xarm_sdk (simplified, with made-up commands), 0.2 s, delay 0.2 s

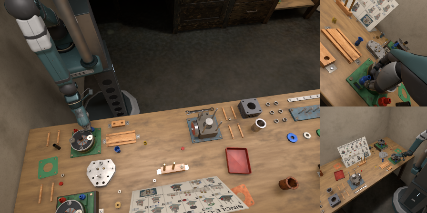R 30 457 75, -1 7 -100, -2 100 7, 12, tips 15 28 125, 16 65 124, 7 44 71. Base. Camera -208 961 1014, -14 -47 -87, -95 30 -1
arm.set_servo_cartesian([29.8, 456.6, 75.1, 176.0, -0.3, -178.6])
arm.set_gripper_position(102)
arm.move_thumb(14.9, 27.8, 124.6)
arm.move_index(15.7, 65.0, 124.3)
arm.move_middle(6.5, 43.7, 71.5)
base.move(0.0, 0.0, 0.0)

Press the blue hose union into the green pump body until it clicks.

arm.set_servo_cartesian([45.4, 467.1, 147.4, 176.0, -0.4, -180.8])
arm.set_gripper_position(175)
arm.move_thumb(14.9, 22.8, 124.6)
arm.move_index(14.4, 71.7, 125.8)
arm.move_middle(6.5, 43.5, 74.0)
base.move(0.2, 0.0, 0.0)
